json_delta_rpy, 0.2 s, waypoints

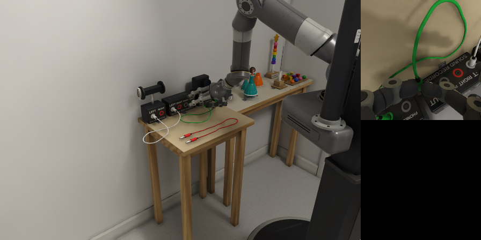R 642 262 59, 50 42 -76, 0 87 49, 3, tips 0 -16 160, 30 95 177, 0 10 159, -30 95 176. Camera -629 768 703, 85 -24 -47, -29 -96 -4

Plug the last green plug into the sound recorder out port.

{"arm": {"position": {"x": 18.8, "y": 8.2, "z": -3.8}, "rotation": {"roll": 3.6, "pitch": -2.8, "yaw": 6.9}, "grip": 0.00, "thumb": {"thumb_x": 0.0, "thumb_y": 24.9, "thumb_z": -20.0}, "index": {"index_x": 0.0, "index_y": -0.1, "index_z": 0.1}, "middle": {"middle_x": 0.0, "middle_y": -31.1, "middle_z": -24.0}}}
